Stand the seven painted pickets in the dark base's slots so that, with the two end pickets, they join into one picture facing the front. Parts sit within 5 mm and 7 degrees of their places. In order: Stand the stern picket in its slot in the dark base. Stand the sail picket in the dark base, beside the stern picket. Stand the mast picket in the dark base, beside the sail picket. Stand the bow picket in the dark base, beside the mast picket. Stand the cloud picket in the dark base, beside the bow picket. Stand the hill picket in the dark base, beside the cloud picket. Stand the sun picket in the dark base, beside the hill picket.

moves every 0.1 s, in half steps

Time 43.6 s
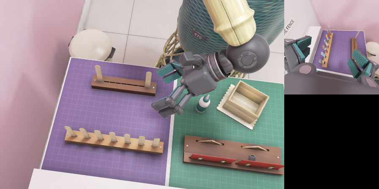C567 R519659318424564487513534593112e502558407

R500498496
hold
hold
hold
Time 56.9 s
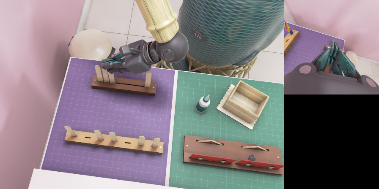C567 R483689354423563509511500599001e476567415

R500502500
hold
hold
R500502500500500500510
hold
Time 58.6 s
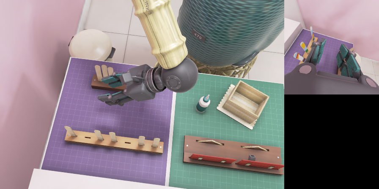C567 R485679325424564510512499599045e482569403

R510504391e521530426
R510512398e522534428
R506526421e517534438
R504544455e507532452
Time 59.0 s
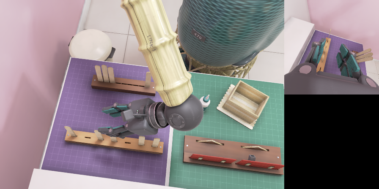C567 R487682303424564510512499599045e487576387

R502546482
R500534496
R500520500
hold
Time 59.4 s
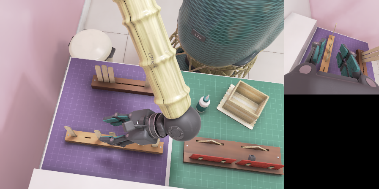C567 R487689301423564509512500599045e487580381

hold
hold
hold
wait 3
R500500500500500500460
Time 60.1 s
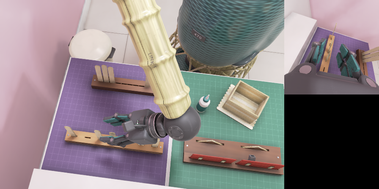C567 R487689301424564509511500599045e487580381

R500500500500500500460
R500500500500500500460
R500500500500500500471
hold
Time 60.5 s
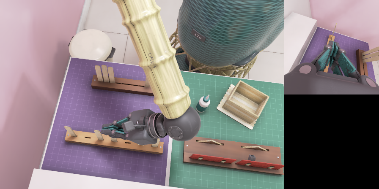C567 R487689301424564509511500599001e487580381

hold
R500494500
R500486500
R501470502
R501452504e497480525
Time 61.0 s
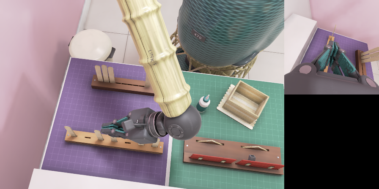C567 R487686301424564509511500599001e488578383

R502454521e490478536
R498472552500500500500e488474547
R500488577e487470554
R501496592e484470560
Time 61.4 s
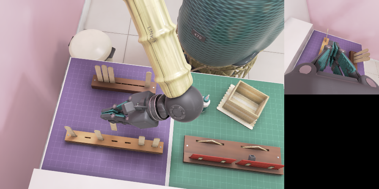C567 R487680309424564508511500599001e485573393

R500502596e482474560
R499504599e483476562
R499502599e483478562
R500502596e483480562
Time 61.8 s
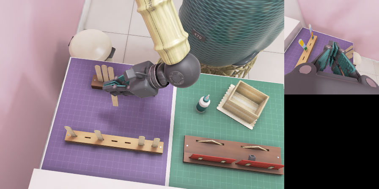C567 R487680330423564508510500599001e481567408

R501506587e487484554
R503510574e490490542
R503512559e492492531
R503510542e494496519
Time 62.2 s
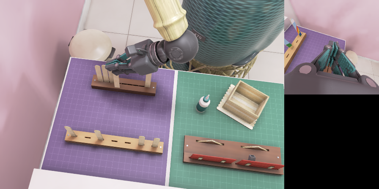C567 R488681350424564508511500599001e479564418

R502508527
R501508513
R500506506
hold
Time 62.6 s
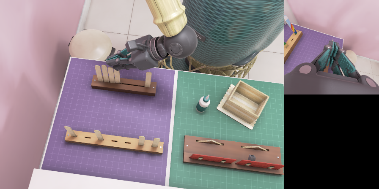C567 R488683354424564509511500599001e479564419

hold
hold
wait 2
R502504499
R504508499
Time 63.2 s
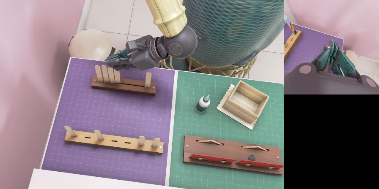C567 R488684354424564509511500599001e479564419

R501510497
R500510500
R500516500
R500520500
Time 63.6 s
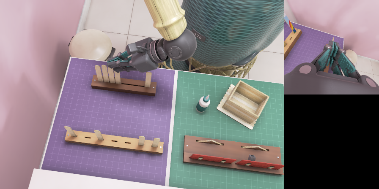C567 R488687354424564509511500599001e479565416

R502518499
R502514499
R500508500e493506492
hold
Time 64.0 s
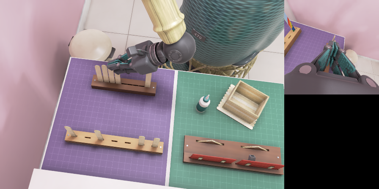C567 R488689354424564509511500599001e479566413

hold
hold
R502500499500500500510
hold
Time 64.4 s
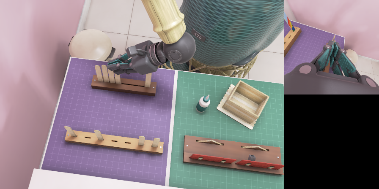C567 R488689354424564509511500599003e478566413

hold
R500500500
R500498500500500500508
R500488500
